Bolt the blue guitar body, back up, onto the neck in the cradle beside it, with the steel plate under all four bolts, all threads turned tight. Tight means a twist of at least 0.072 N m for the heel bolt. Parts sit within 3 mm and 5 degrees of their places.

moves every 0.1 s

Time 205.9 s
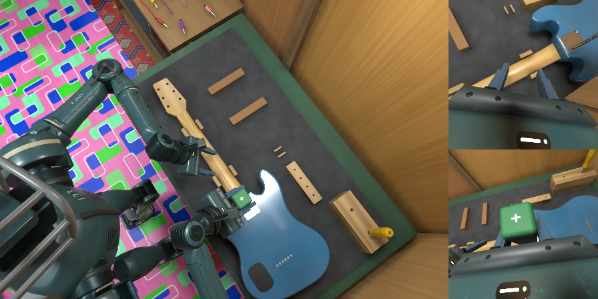C576 R519722270566559546557500418042e508706176 L494756300564576496495499400056e415728361

hold
hold
hold
hold
R501507501
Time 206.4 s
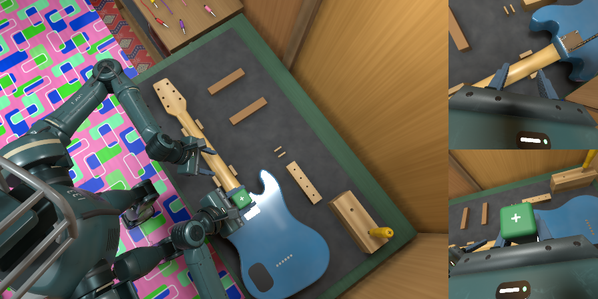C576 R519722270566560546557500418042e508706176 L494756300564576496495499400056e415728361

hold
hold
R501507500
hold
hold
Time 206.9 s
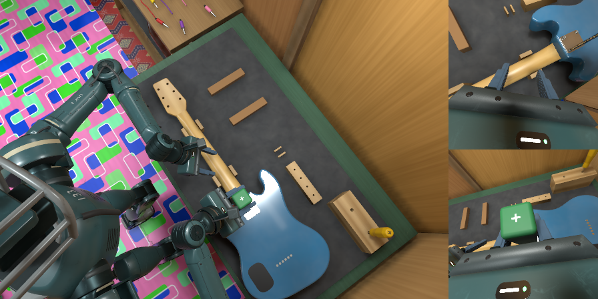C576 R519722271566560546557500418042e508706176 L494756300564576496495499400056e415728361

hold
hold
hold
R500507500
hold
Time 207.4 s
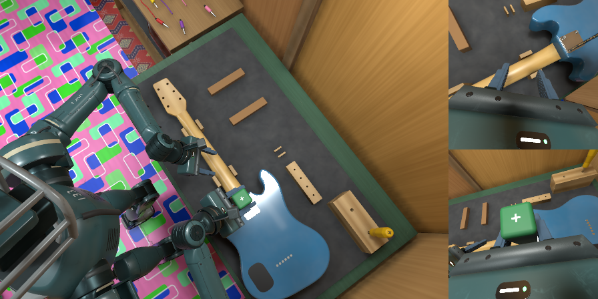C576 R519723270566560546557500418042e508706176 L494756300564576496495499400056e415728361

hold
hold
hold
R501507500
hold
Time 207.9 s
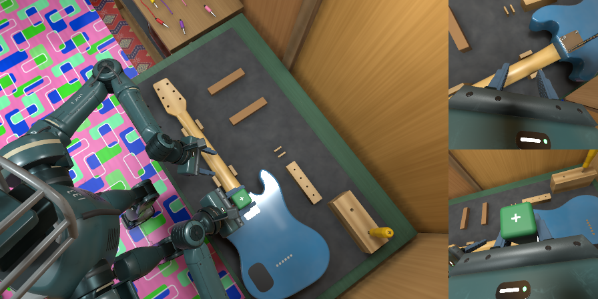C576 R519723270566559546557500418042e508706176 L494756300564576496495499400056e415728361

hold
hold
hold
hold
hold
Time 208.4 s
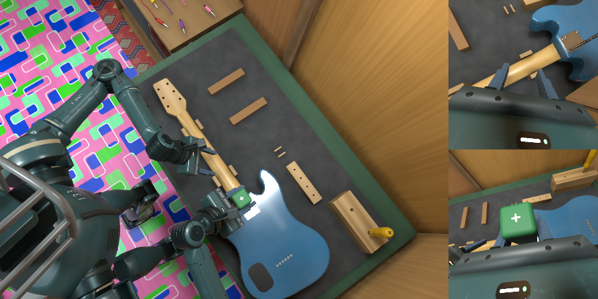C576 R519723271566559546558500418042e508706176 L494756300564576496495499400056e415728361

hold
hold
hold
R501507499
hold
hold
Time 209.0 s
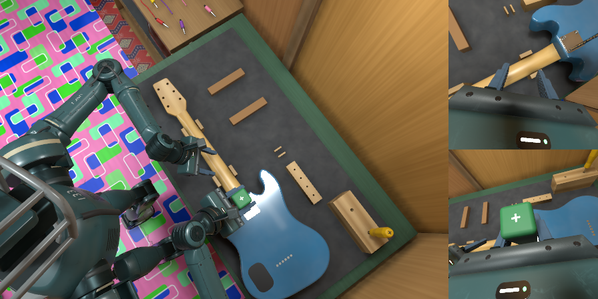C576 R519723271566559547558500419042e508706176 L494756300564576496495499400056e415728361

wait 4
R501506500
R501504500
R502500501
R501499501500498501500
R500497501500496501500
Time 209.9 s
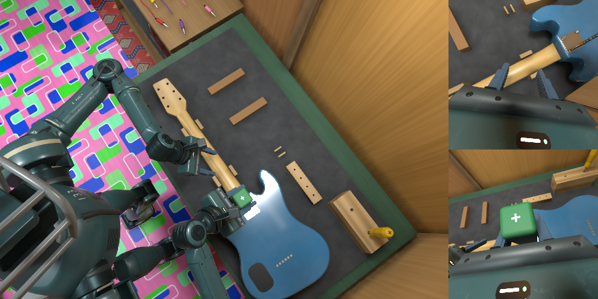C576 R519723271565560547559500419042e508706176 L495756300564576496495499400056e415728361

R499495501500495500500
R499493501500495500500
R499495501500496500500
R500498500
hold
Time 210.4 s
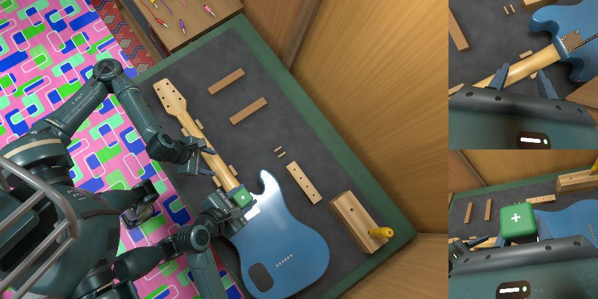C576 R519721271561560551564500423042e507706174 L495756300564576496495499400056e415728361

hold
hold
R503496495500502500500
R506492490500503500500
R511493483500504500500
R515497478500505500500
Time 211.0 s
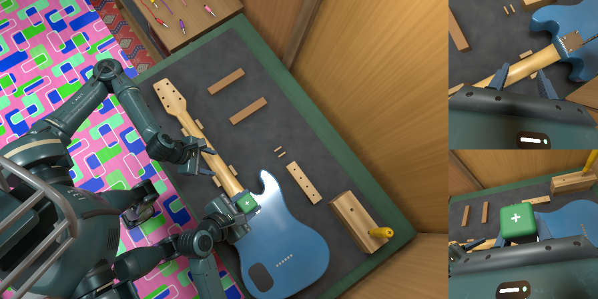C576 R523719266563561548561500420042e506706171 L495756300564576496495499400056e415728361

R515499478500505500500
R511499483500503499500
R506500491
R502500497500501500500
hold
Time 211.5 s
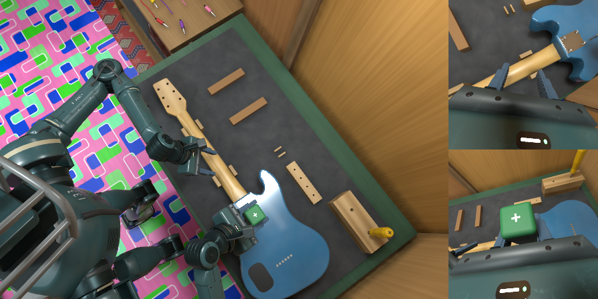C576 R527720260566560545557500418042e504707164 L495756300564576496495499400056e415728361

hold
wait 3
R498501502
R497504502
R499505500e499498496
R502504497e498500494
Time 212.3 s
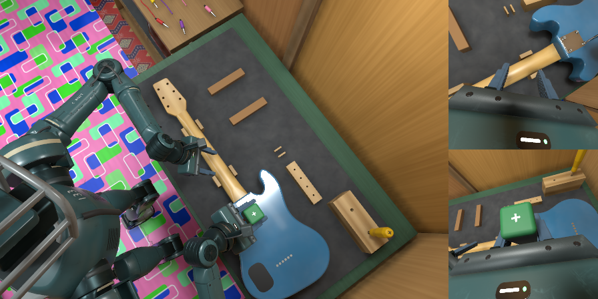C576 R526721261566560545557500418042e504707164 L495756300564576496495499400056e415728361

R502504497e498501494
R500505499
hold
R500502500
hold
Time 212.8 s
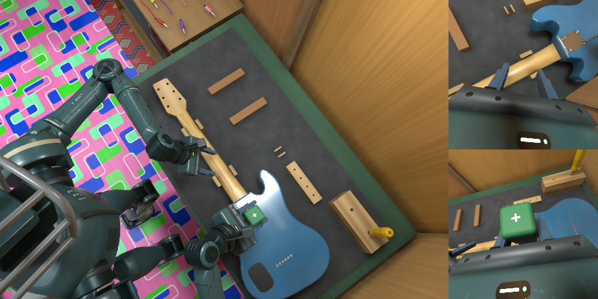C576 R527722260566560546557500418042e503707163 L494756300564576496495499400056e415728361

R500502500
hold
hold
hold
R500504500
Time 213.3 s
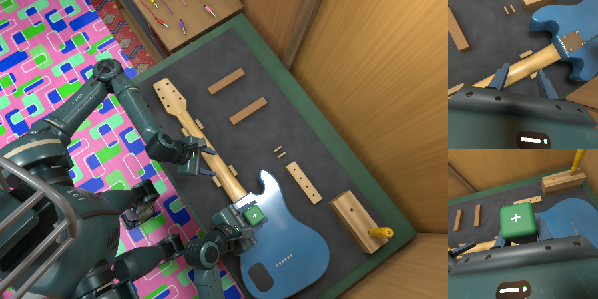C576 R527722260566560546557500418042e503707163 L494756300564576496495499400056e415728361

R500506500
hold
R501507501
R501508501
hold
